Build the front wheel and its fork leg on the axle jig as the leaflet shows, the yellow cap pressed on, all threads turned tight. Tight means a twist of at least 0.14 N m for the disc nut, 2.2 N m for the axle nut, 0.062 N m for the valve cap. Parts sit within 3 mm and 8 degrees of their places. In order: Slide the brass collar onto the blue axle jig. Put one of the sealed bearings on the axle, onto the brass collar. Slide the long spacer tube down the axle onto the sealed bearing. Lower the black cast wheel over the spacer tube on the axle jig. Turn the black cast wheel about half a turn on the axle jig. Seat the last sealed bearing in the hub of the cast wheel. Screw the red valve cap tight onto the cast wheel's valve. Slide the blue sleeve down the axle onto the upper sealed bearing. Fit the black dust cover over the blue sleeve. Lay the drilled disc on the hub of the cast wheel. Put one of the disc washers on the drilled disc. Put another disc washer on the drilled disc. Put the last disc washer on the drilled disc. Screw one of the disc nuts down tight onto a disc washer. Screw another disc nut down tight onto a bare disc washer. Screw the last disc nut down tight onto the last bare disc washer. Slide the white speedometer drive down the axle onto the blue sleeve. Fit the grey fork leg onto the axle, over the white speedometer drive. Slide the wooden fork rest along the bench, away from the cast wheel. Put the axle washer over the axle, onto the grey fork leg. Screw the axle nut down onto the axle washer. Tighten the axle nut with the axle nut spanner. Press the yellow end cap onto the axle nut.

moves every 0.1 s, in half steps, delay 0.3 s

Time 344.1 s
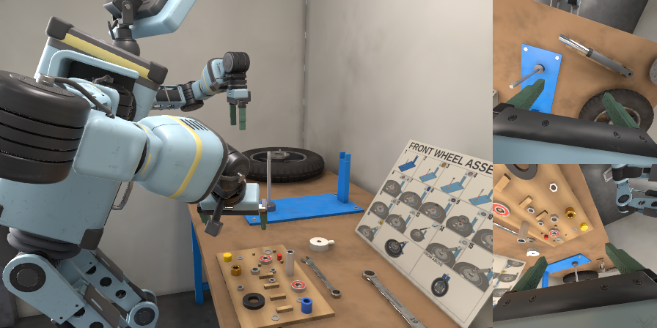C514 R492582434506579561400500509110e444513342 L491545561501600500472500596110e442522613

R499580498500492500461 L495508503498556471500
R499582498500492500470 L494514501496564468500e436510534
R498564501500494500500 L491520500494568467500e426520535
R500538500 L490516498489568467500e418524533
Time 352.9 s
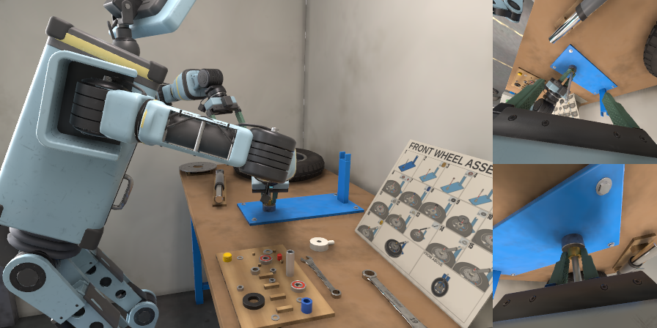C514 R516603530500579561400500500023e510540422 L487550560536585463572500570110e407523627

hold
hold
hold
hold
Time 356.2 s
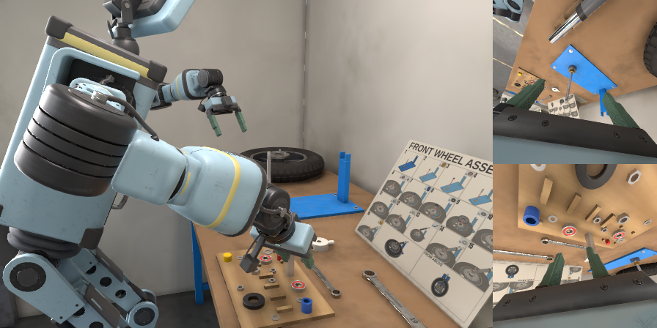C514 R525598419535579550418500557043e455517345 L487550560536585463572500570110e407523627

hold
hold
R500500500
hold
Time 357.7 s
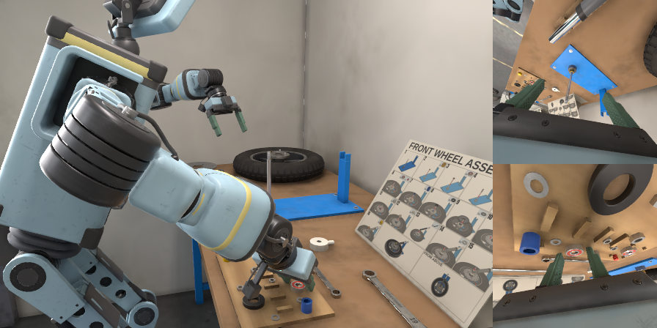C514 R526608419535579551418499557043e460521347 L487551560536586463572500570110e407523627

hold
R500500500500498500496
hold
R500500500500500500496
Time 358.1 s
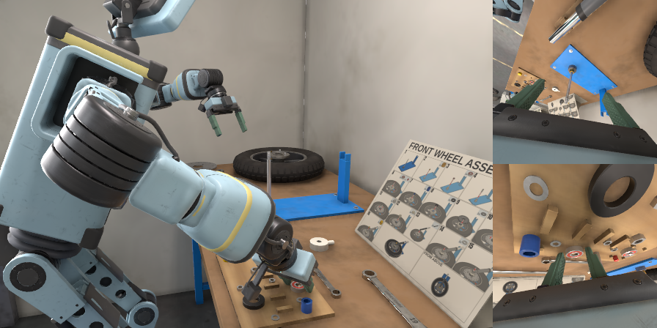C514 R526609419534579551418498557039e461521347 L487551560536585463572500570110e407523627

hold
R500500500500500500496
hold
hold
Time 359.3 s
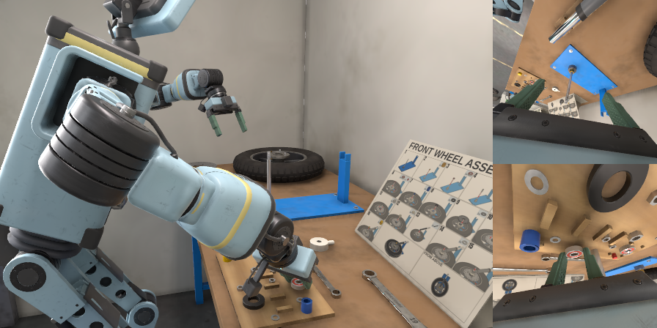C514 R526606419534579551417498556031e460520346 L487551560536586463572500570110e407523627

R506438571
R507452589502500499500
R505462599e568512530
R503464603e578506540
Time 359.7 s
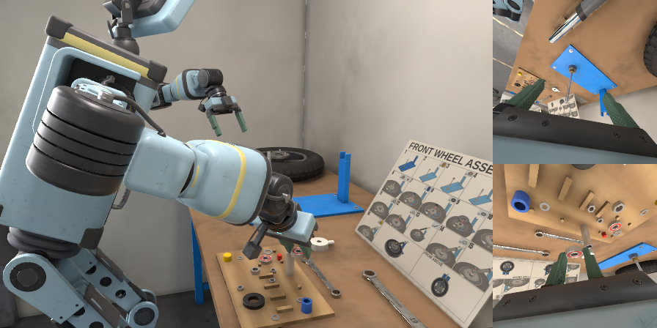C514 R526590426534579551418499557031e458518346 L487550560536585463572500570110e407523627

R503462603e579506546
R499466600e579508555
R497466601
R496466602
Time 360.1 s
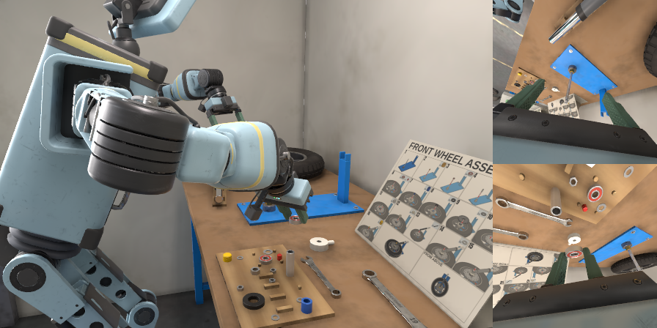C514 R527581446534579551418499557031e472520352 L487551560536586463572500570110e407523627

R496464602
R493464601e571494582
R490464600e565488588
R489464599e558486592
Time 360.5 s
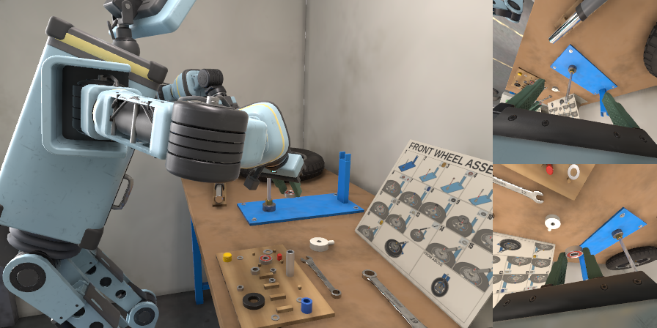C514 R526573469535579551418499557031e489521366 L487551560536586463572500570110e407523627

R487466600
R486466601
R485464599
R482466598e528478603
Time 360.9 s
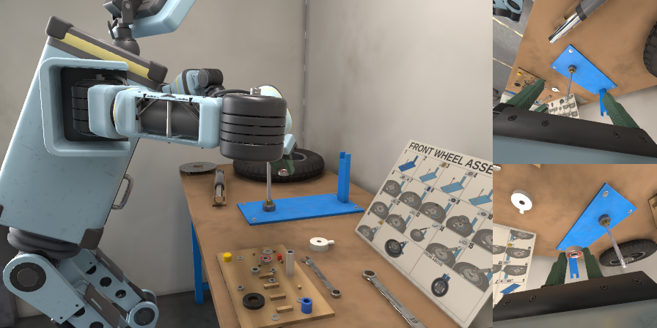C514 R524565491535579551418500557031e504519385 L487550560536586463572500570110e407523627

R479470597
R482480589
R482492577
R488502550500500500500
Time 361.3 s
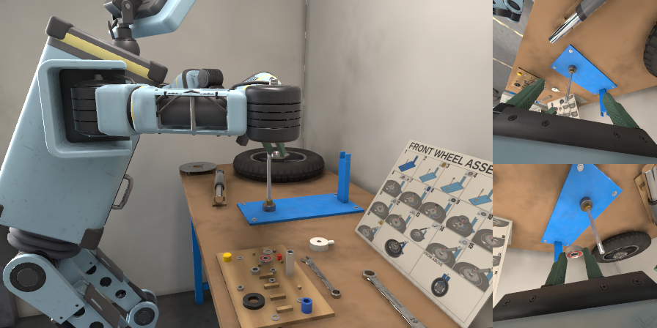C514 R520558513535579551418500557031e512516408 L487551560536586463572500570110e407523627

R493508524
R498506508
hold
R500500500
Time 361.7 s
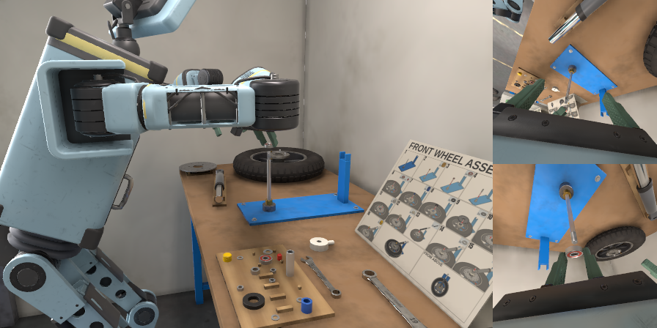C514 R517555529535579550418500557031e513515426 L487551561536586463572500570110e407523627

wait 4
R500502500
R502504499
R501508497
R501512497
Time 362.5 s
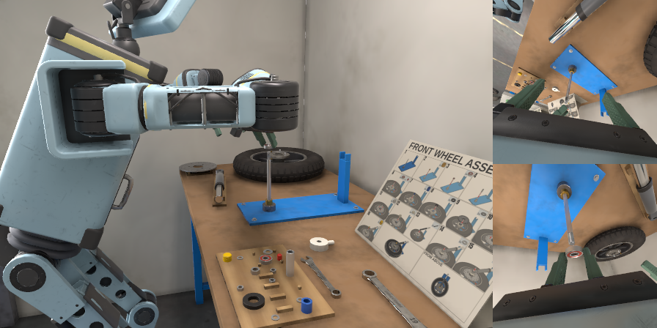C514 R516556531535579551418500557031e513516427 L487551560536585463572500570110e407523627

R502516499
R502520499e500504500
R500532500e500510500
R500544500
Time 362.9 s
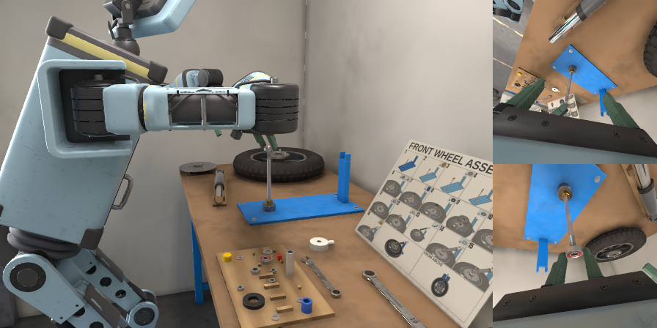C514 R516558530535579551418500557031e513517426 L487551560536586463572500570110e407523627

R500558500
R500566500
R499570498
R499570498e495534503
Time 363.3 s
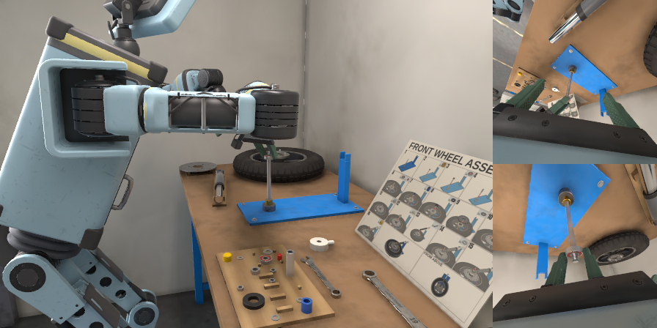C514 R517566530535579551418500557031e513520426 L487551560536586463572500570110e407523627

R500570500
R500568500498500501500
R499566498
R499560498
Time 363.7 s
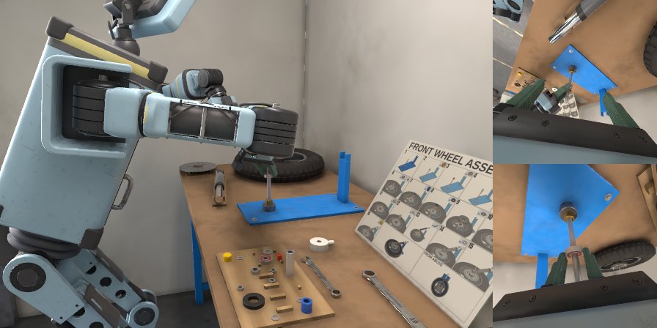C514 R517582530535579551418500557031e512529426 L487550560536585463572500570110e407523627

R499546498
R500530500
R500518500
R500510500e500500500
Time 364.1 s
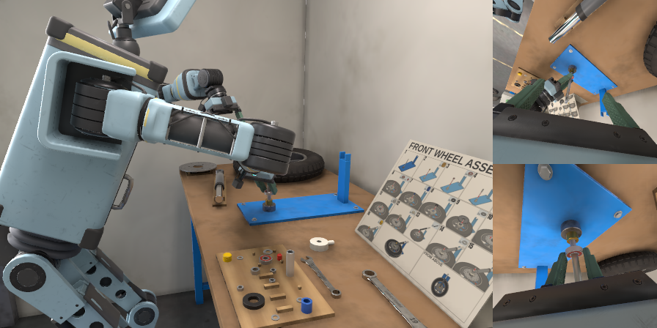C514 R517596530535579550418500557031e510537427 L487551560536586463572500570110e407523627

R500504500e501496502
hold
hold
R499502498500500500511
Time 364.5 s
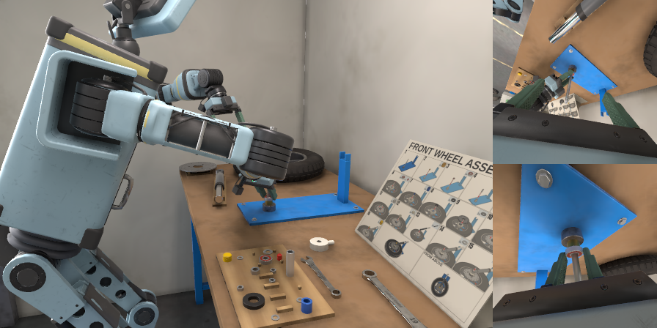C514 R517599530535579550418500557031e509540427 L487550560536585463572500570110e407523627

hold
hold
hold
hold
hold
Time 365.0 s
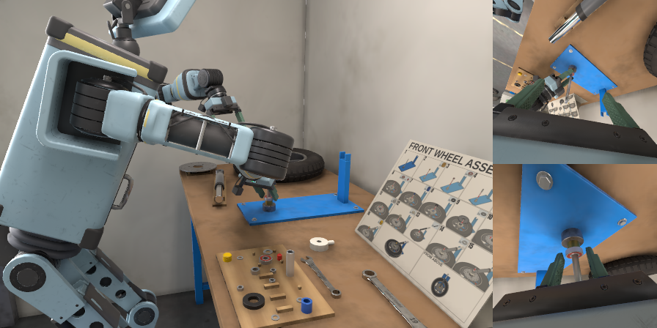C514 R516599530535579550418500557042e509540427 L487551560536586463572500570110e407523627

R494490494
R489480483
R479466468
R471454459
R477448453e506466456
R489450449500500500496
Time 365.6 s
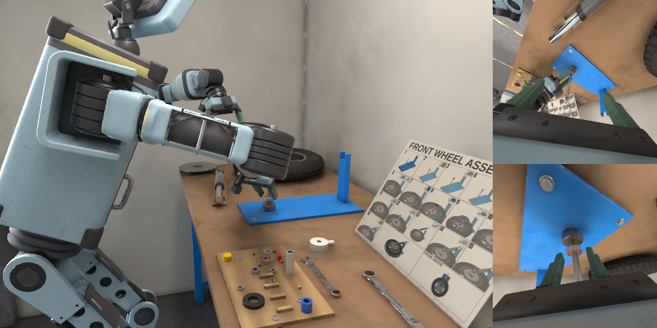C514 R515597528535579550418500557042e510539426 L487551560536585463572500570110e407523627

R510466438
R528486426
R541498415500500500497e482480407
R543504407e474478405
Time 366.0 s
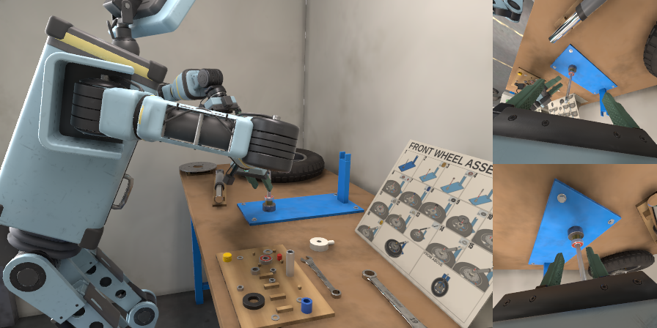C514 R511587518535579550418500557042e511533416 L487550560536585463572500570110e407523627

R539506402500498500496e464482399
R533506401e457484407
R526506400e451484408
R521506398500500500497e444484412
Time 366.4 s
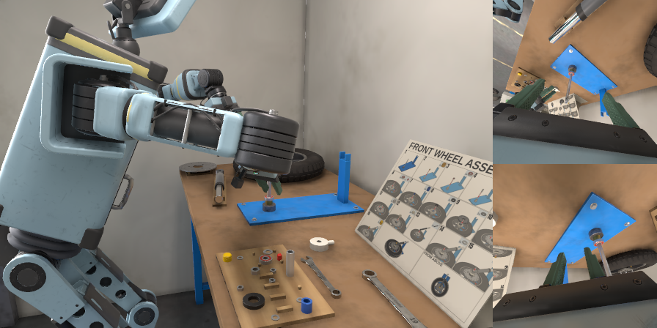C514 R519585500535579550418500557035e507528396 L487551560536585463572500570110e407523627

R515508397e437484416
R511506397e432484423
R504506396e426480426
R498508394
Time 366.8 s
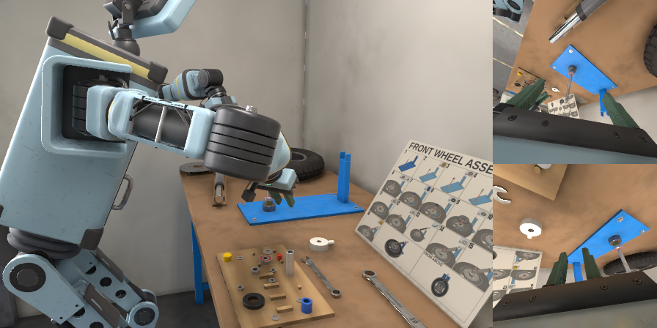C514 R525587477534579551417500556028e496525375 L487551560536585463572500570110e407523627

R492506396499502498500
R487508398
R484512411
R486514426
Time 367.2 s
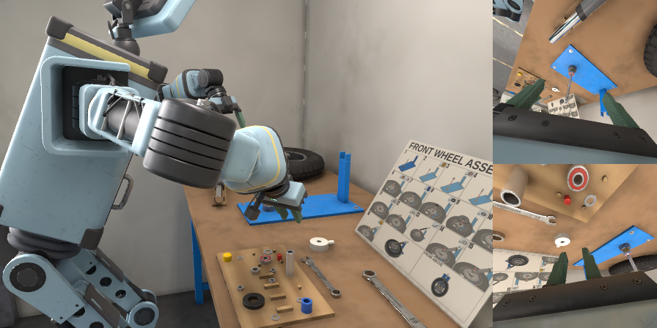C514 R526588454534579551417499556028e480521358 L487551560536585463572500570110e407523627

R491516453
R497514477
R498508492
hold
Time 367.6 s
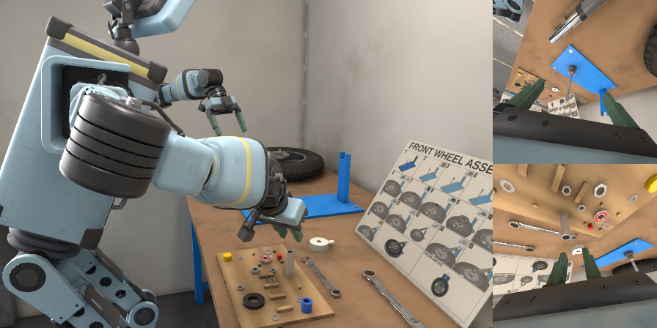C514 R523590435535579551418500557028e462519347 L487550560536585463572500570110e407523627

hold
hold
hold
hold
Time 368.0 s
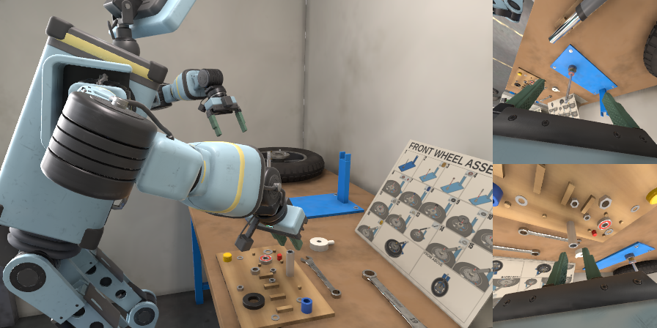C514 R523592431535579551418500557028e460519347 L487551560536586463572500570110e407523627

hold
R500508500
R500518500501498502500
R500526500
R502530499
R500528500
R500522500
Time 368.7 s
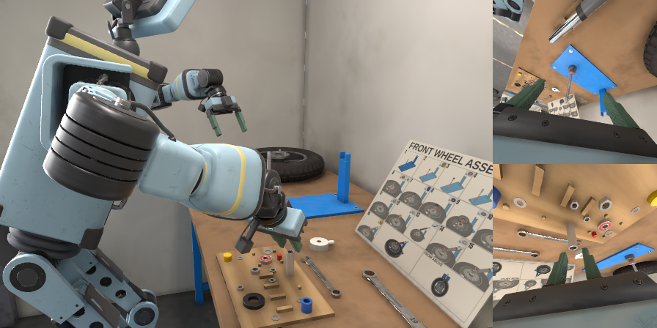C514 R523594432534579551417499556028e461519347 L487550560536585463572500570110e407523627

R500514500
R500508500
hold
hold
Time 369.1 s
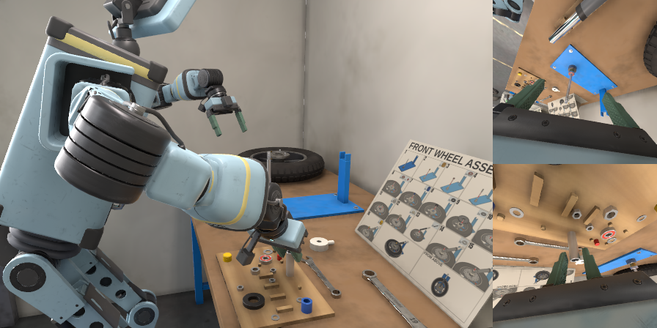C514 R523600432534579551417499556028e464521348 L487551560536586463572500570110e407523627

R500500500500500500496
hold
R500500500500500500496
R500500500500500500496
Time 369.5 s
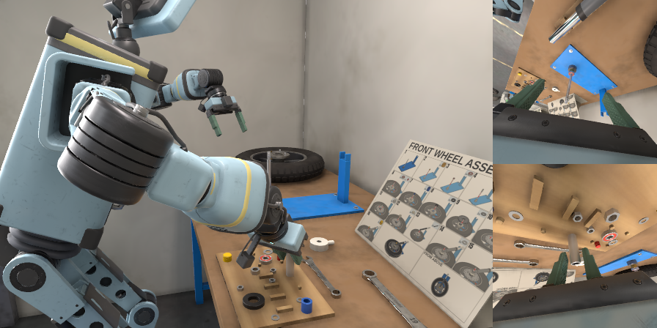C514 R523601432534579551417499556028e464521348 L487551560536585463572500570110e407523627

hold
R500500500500500500496
hold
R500500500500500500496
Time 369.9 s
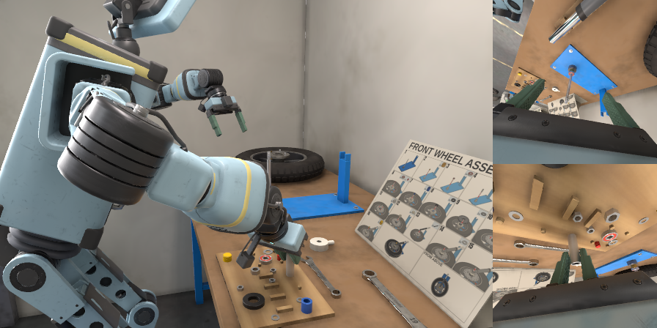C514 R523601432534579551417499556020e464521348 L487551560536585463572500570110e407523627

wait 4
R500496500
R500490500
R500476504
R502464512
R508454532
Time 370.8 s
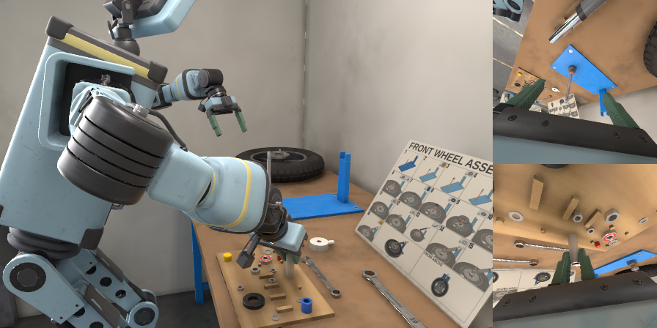C514 R523601432534579551417499556017e464521348 L487551560536586463572500570110e407523627

R511448555
R515450576
R516454589e570498538
R513454593e578490549
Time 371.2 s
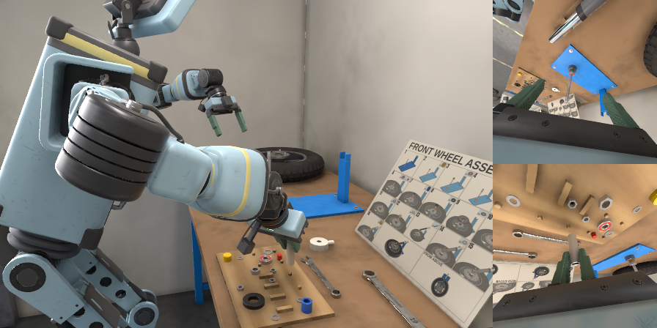C514 R523593435534579551417499556017e464520348 L487550560536585463572500570110e407523627

R511452594e576490553
R507452594
R504454593
R502454592
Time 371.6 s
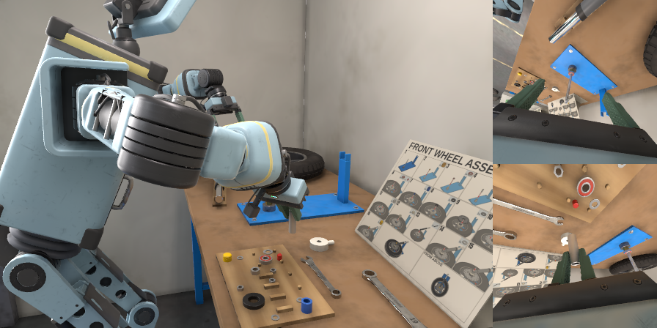C514 R526583453534579551417499556017e478519356 L487551560536586463572500570110e407523627

R500452593
R497452592e558476578
R493454592e551472579
R492454591e545474585
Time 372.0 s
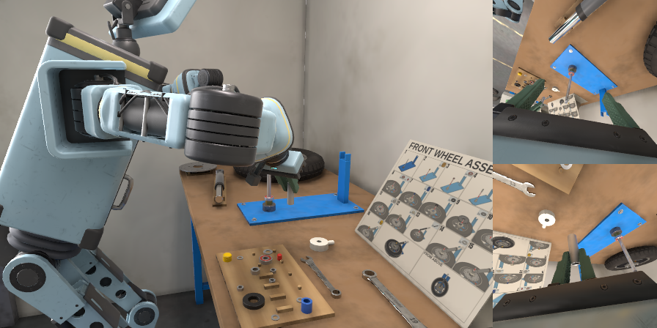C514 R527572474534579551417500556017e494517371 L487551560536586463572500570110e407523627

R488454592e540476588
R485454592500498500500e534478589
R483452591e526474588
R478454591e519468592
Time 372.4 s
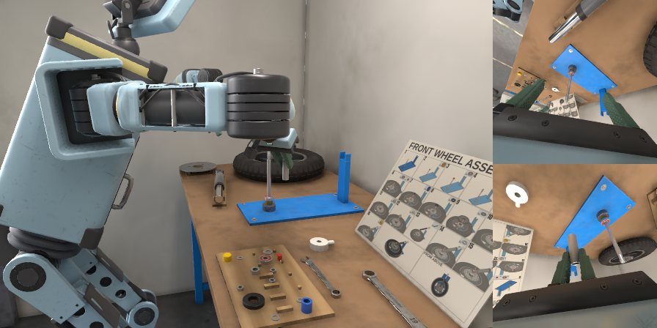C514 R526562494534579550417500556017e505512389 L487550560536585463572500570110e407523627

R476456587
R477470580
R479484570
R486496546
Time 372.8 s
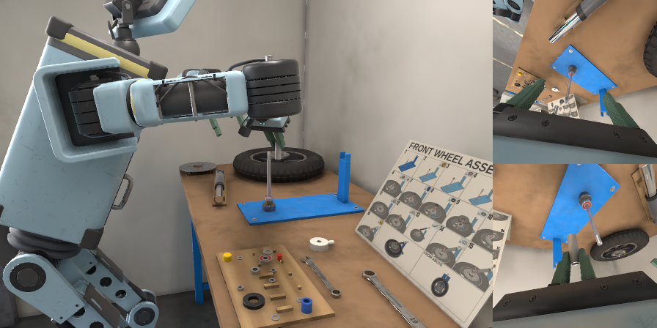C514 R522552514534579550417500556017e511506410 L487550560536586463572500570110e407523627

R492504523
R497506506
hold
hold
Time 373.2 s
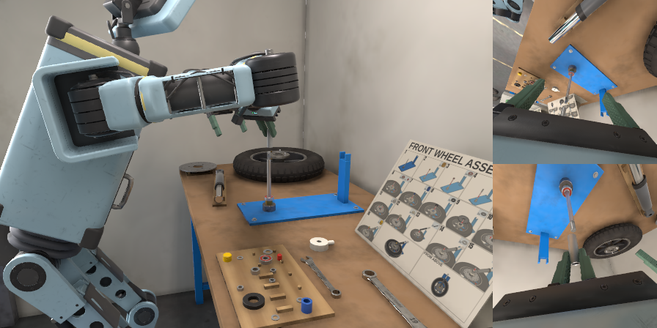C514 R517548529534579550417500556017e512504425 L487551561536586463572500570110e407523627

R500500500
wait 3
R500502500
R500504500
R500508500
R499510498
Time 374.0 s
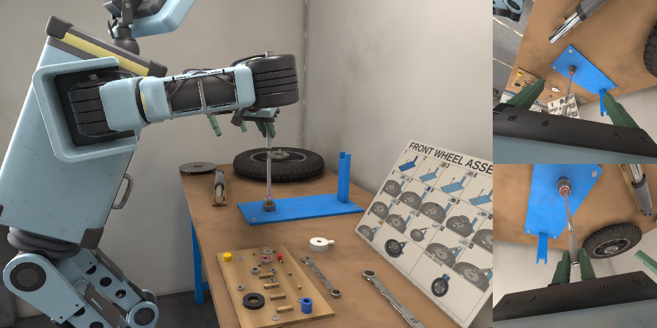C514 R517548530534579551417500556017e512504426 L487551560536585463572500570110e407523627

R499514498
R500518500e500502504
R500528500
R500540500
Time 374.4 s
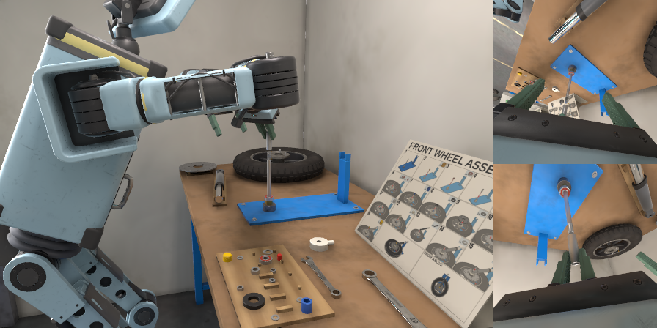C514 R517550530534579551417500556017e513505426 L487551560536585463572500570110e407523627

R499554498
R499562498
R500566500e501534502
R500568500
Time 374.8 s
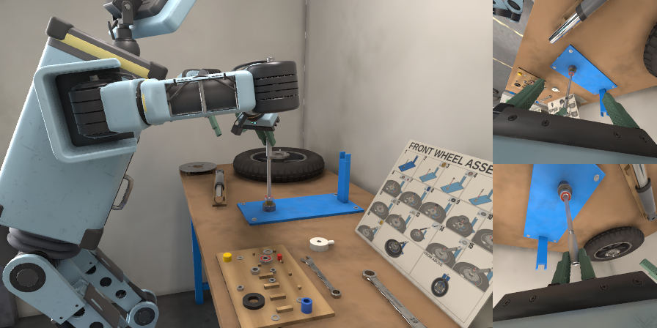C514 R517556530534579551417500556017e513508426 L487551560536586463572500570110e407523627

R498566501
R498566501
R500562500
R499556498e497532506
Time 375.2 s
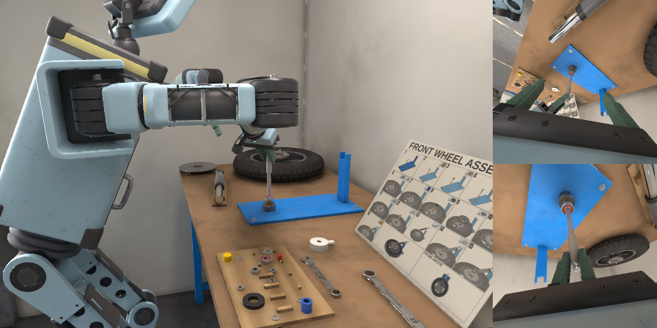C514 R517571530534579551417500556017e513516427 L487550560536585463572500570110e407523627

R499542498e497522504
R500530500498500501500e497514504
R500518500e499508503
R499510498e500504500
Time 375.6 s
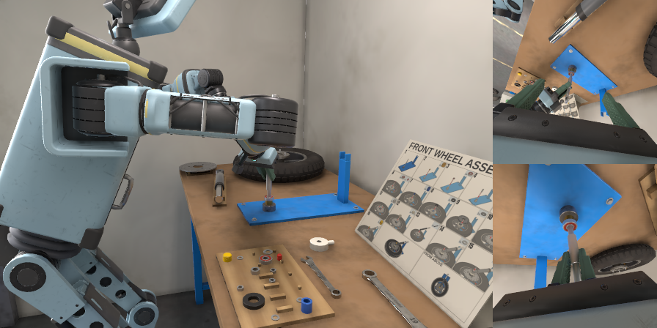C514 R517584530534579551417500556017e513525428 L487551560536586463572500570110e407523627

hold
hold
hold
R500502500500500500511
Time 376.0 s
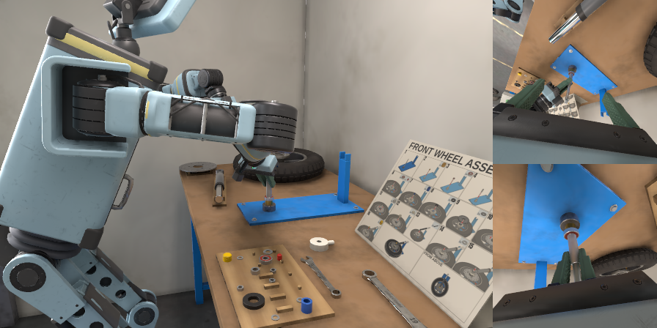C514 R517589530534579550417500556017e512527428 L487551560536586463572500570110e407523627

hold
hold
hold
hold
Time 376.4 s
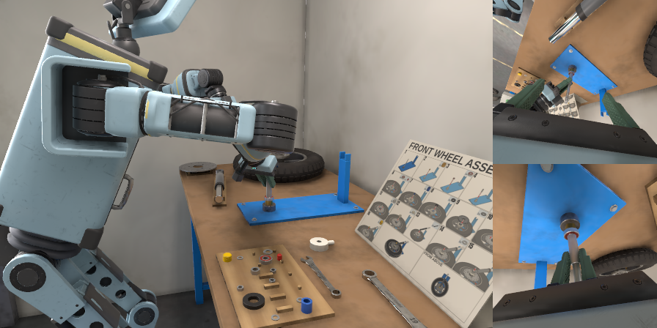C514 R516589530534579550417500556025e512528428 L487550560536585463572500570110e407523627

hold
R494492494 L497500504501504502500
R489480483 L493506508504510507488
R480466470 L484530517509522513500
R473456462 L476556527513534520477
R475446461 L470580537518542525500
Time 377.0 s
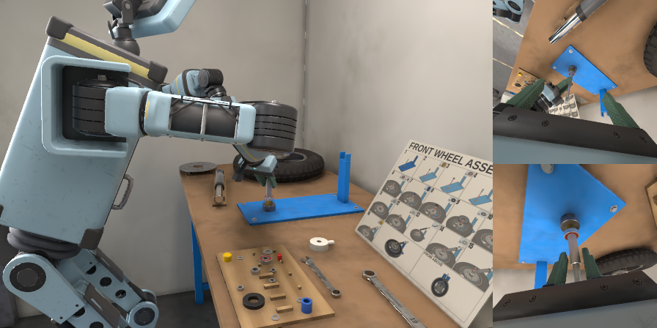C514 R516589530534579550417500556028e512527428 L487551561535586463573500569110e407523627

R478438467e501458468 L467594545523548526487
R484430479e501450481 L466598547526548527500
R493426490500500500503e501448488 L467596549528546523488
R496426493 L469594548528544519500
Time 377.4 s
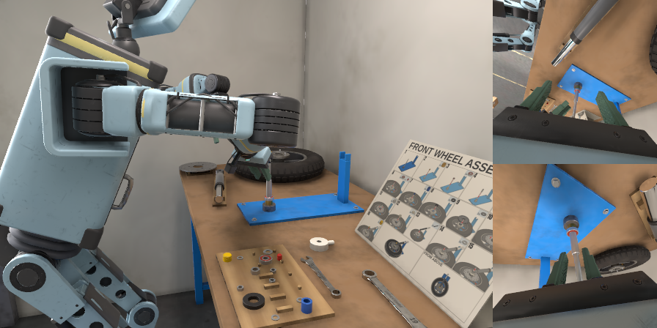C514 R511579522534579551417500556028e513522420 L482562566514593466586505550084e409526626

R499424489498498501519 L473582544526540515496
R496440471497490504500 L481562533522528511500
R491458448496484505530 L490538519514518506500
R487474425493480504500 L495516507
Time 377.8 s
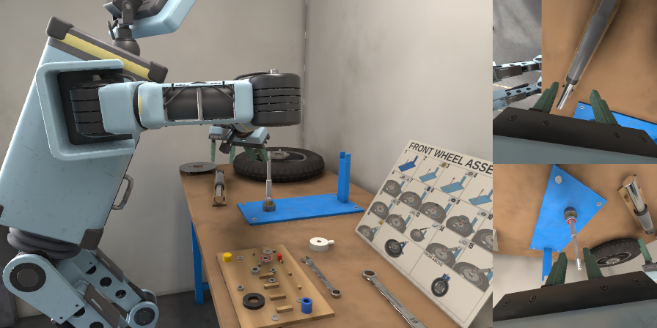C514 R509563518534579551417500556031e513512417 L475583577488598485597515519060e414531624

R484484411491476505538e472484404
R485486408491474505500e463486402 L500500500
R487490416492474502521
R489494438494480501500
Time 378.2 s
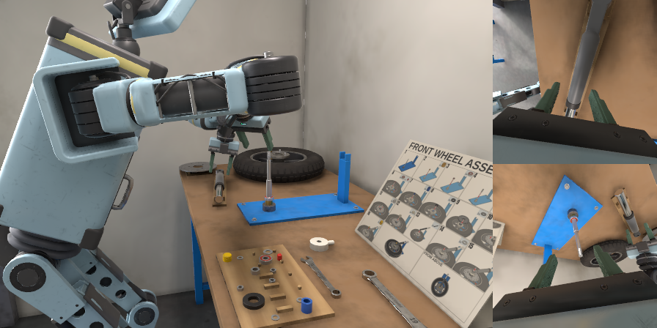C514 R507553507527582551412500547075e510506404 L472593582481598498598519506056e416534623

R493496461495488503500
R497498481
hold
hold
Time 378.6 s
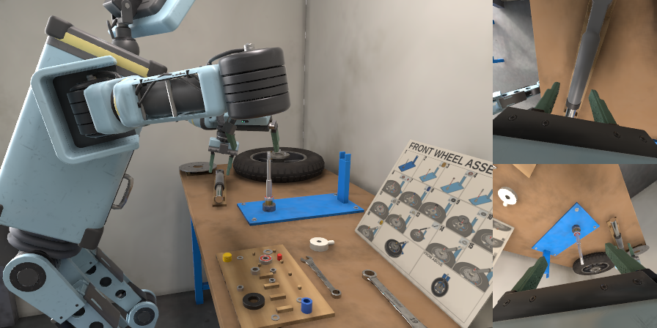C514 R504551490516585550405500530110e503504385 L472593582481598498598519506056e416534623

L500504500
L499510498501500502495
L501520497
L501526497500500500497
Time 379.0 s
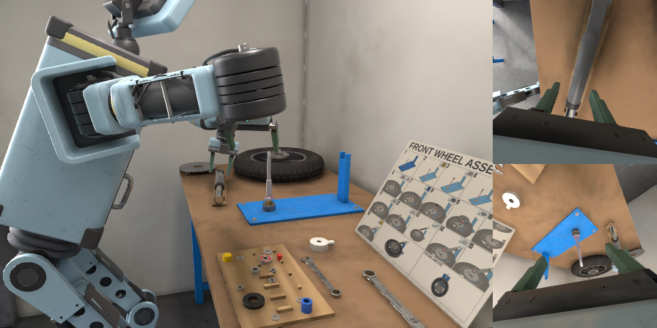C514 R504550487514586549404500528110e501504383 L472593582481598498598519506056e416534623

L501528497
L499530498
L499530498
L500528500e504504498
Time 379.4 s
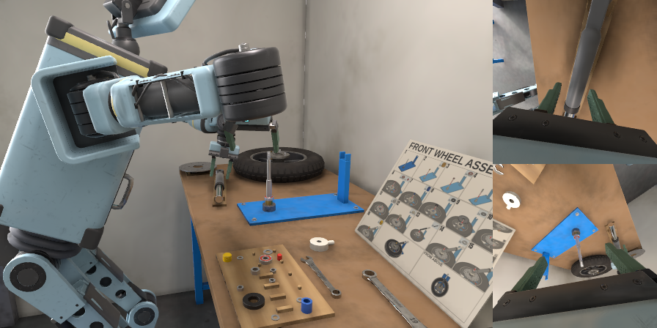C514 R504550487514586549404500528110e501504383 L472598582480598499598520506050e416536623

L500522500
L500514500
hold
hold
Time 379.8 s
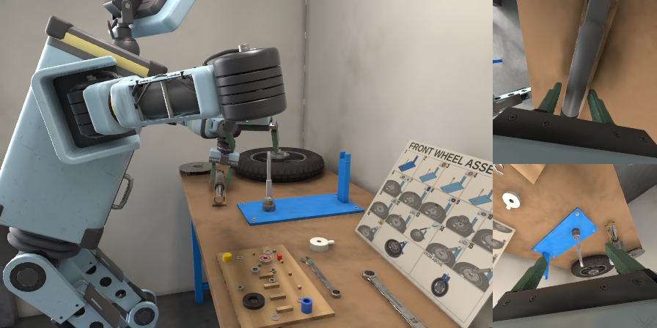C514 R504550487514586549404500528110e501504383 L472604581480598499598520506050e417538622

L500500500500500500460
L500500500500500500460
L500500500500500500460
L500500500500500500464
hold
